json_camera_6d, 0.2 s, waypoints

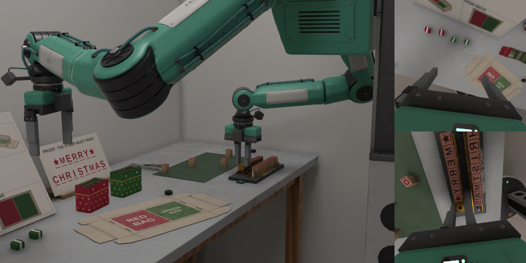R 148 100 1776, 1 98 20, 87 9 -49, 20. L -319 28 1195, 1 98 19, 35 -18 92, 110. Base. Camera 486, -1 -98 -19
{"right": {"position": [0.148, 0.100, 1.776], "rotation": [0.499, -0.174, 0.849, 0.866, 0.092, -0.491], "gripper": 0.020}, "left": {"position": [-0.319, 0.028, 1.195], "rotation": [-0.936, -0.059, 0.347, 0.351, -0.180, 0.919], "gripper": 0.110}, "base": [0.000, 0.000, 0.000]}

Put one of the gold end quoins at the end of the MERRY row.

{"right": {"position": [0.148, 0.105, 1.776], "rotation": [0.500, -0.174, 0.849, 0.866, 0.092, -0.491], "gripper": 0.000}, "left": {"position": [-0.319, 0.028, 1.195], "rotation": [-0.936, -0.059, 0.346, 0.351, -0.180, 0.919], "gripper": 0.110}, "base": [0.000, 0.000, 0.000]}
